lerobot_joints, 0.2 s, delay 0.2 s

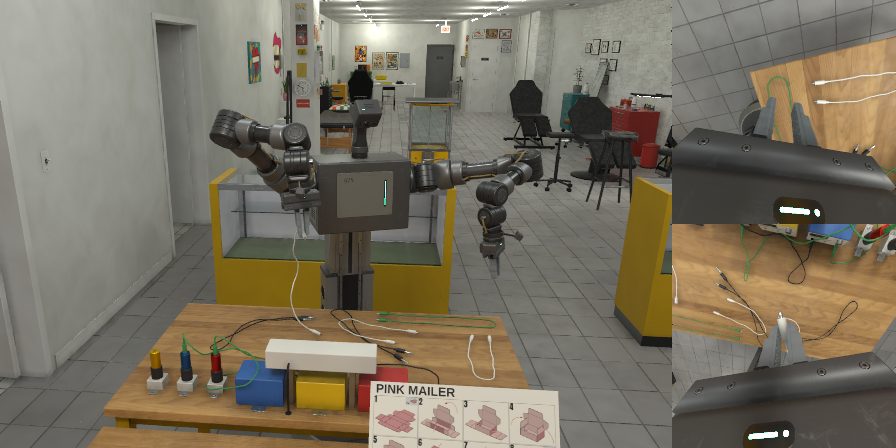R joints 143 41 -122 117 -73 34 158, 456 -291 422, 7 6 -100, 8 -100 -5, 10. L joints 113 56 -121 129 -77 -5 -155, 423 392 204, 10 10 -99, 71 -70 0, 23. Torso joints 841. Base. Camera 2046 -579 943, -93 23 -30, 24 97 0
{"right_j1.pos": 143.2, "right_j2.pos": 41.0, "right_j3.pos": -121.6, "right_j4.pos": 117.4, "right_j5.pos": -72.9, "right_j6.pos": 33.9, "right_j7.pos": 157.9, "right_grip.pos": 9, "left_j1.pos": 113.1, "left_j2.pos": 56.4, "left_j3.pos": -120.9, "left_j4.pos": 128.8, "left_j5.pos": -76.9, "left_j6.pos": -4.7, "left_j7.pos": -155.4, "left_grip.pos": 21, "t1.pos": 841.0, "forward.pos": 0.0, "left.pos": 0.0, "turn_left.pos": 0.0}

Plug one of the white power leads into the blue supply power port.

{"right_j1.pos": 132.6, "right_j2.pos": 42.9, "right_j3.pos": -125.6, "right_j4.pos": 115.6, "right_j5.pos": -70.8, "right_j6.pos": 19.2, "right_j7.pos": 159.7, "right_grip.pos": 0, "left_j1.pos": 113.2, "left_j2.pos": 56.3, "left_j3.pos": -120.9, "left_j4.pos": 128.9, "left_j5.pos": -76.9, "left_j6.pos": -4.7, "left_j7.pos": -155.2, "left_grip.pos": 21, "t1.pos": 840.9, "forward.pos": 0.0, "left.pos": 0.0, "turn_left.pos": 0.0}
